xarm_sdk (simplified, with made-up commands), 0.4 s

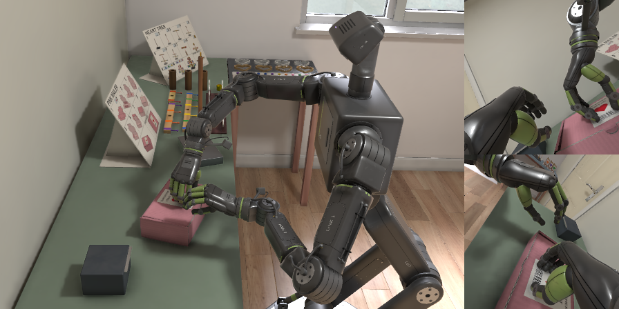R 486 -17 865, 0 0 -100, 32 95 0, 29, tips 15 24 124, 21 68 125, 4 69 125, -12 70 122, -27 72 109. L 471 98 918, 80 -15 -57, -57 10 -82, 23, tips 15 -28 125, 21 -66 125, 4 -66 126, -12 -65 121, -28 -68 109. Base. Camera 379 1283 1755, -1 -87 -49, -100 -1 4
right.set_servo_cartesian([485.8, -16.8, 865.1, 179.9, 0.0, 161.3])
right.set_gripper_position(260)
right.move_thumb(15.2, 24.1, 124.0)
right.move_index(21.0, 68.4, 125.2)
right.move_middle(3.9, 68.7, 124.6)
right.move_ring(-12.4, 69.8, 121.8)
right.move_little(-27.3, 71.8, 109.3)
left.set_servo_cartesian([471.4, 98.4, 917.8, -125.0, -0.6, -100.4])
left.set_gripper_position(204)
left.move_thumb(14.5, -27.8, 124.5)
left.move_index(20.9, -65.9, 125.1)
left.move_middle(4.3, -65.8, 125.6)
left.move_ring(-12.1, -65.5, 121.3)
left.move_little(-27.7, -67.6, 109.2)
base.move(0.0, 0.0, 0.0)

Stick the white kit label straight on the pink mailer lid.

right.set_servo_cartesian([485.3, -18.6, 869.7, 180.3, -0.2, 161.3])
right.set_gripper_position(278)
right.move_thumb(14.3, 23.9, 125.0)
right.move_index(21.0, 71.2, 126.1)
right.move_middle(4.0, 71.4, 126.7)
right.move_ring(-12.4, 70.0, 121.8)
right.move_little(-27.5, 72.3, 109.3)
left.set_servo_cartesian([472.5, 103.6, 920.4, -125.1, -0.5, -100.4])
left.set_gripper_position(414)
left.move_thumb(14.5, -15.8, 124.5)
left.move_index(20.9, -77.9, 126.1)
left.move_middle(4.3, -78.8, 125.6)
left.move_ring(-12.1, -77.5, 121.3)
left.move_little(-27.7, -79.6, 109.1)
